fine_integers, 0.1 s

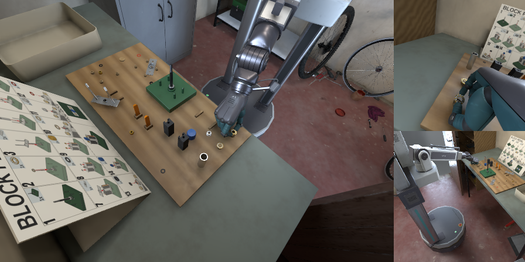R 658 134 825, 11 36 -93, 98 -20 4, 2, tips 17 31 104, 18 63 104, 7 34 80, -8 30 72, -17 32 65. Base. Camera 989 154 1325, -46 -21 -86, -57 82 11
65754,13373,82544,-22312,-18427,-4759,230,1729,3145,10436,1817,6305,10446,657,3446,7994,-817,3002,7250,-1735,3152,6491,0,0,0

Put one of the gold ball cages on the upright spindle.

65666,12548,84045,-22309,-18424,-4748,16,1734,3236,10343,1809,6139,10376,648,3441,7979,-838,2977,7138,-1665,3175,6567,0,0,0
